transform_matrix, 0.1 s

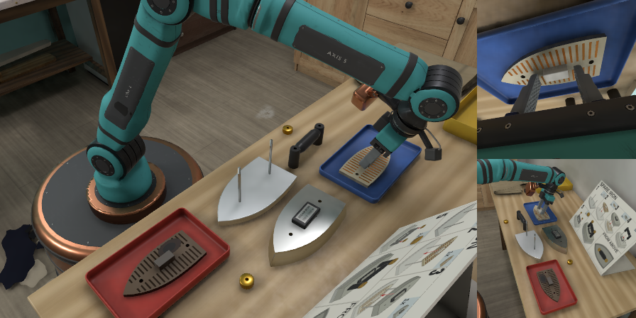R 720 319 33, -37 -2 -93, 5 -100 0, 52. Camera 1006 -390 668, -53 51 -68, 70 71 -1
matrix: 0.927 0.047 -0.372 0.720 0.042 -0.999 -0.021 0.319 -0.373 0.004 -0.928 0.033; gripper: 0.052

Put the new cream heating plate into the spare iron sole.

matrix: 0.927 0.047 -0.372 0.719 0.042 -0.999 -0.021 0.318 -0.373 0.004 -0.928 0.030
